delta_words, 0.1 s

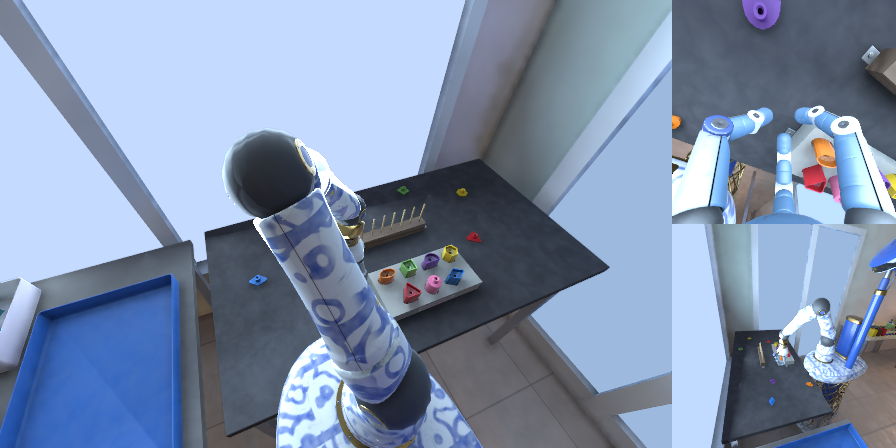R 29 692 430, 0 100 1, 92 -1 40, 30, tips 0 -23 146, 20 12 146, -20 11 146. Base. Camera 802, 0 75 66, 100 0 0

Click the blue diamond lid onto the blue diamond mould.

R left 59 down 7 away 6 ccw 5 open 1t500501500i500500500m500500500 B500500500
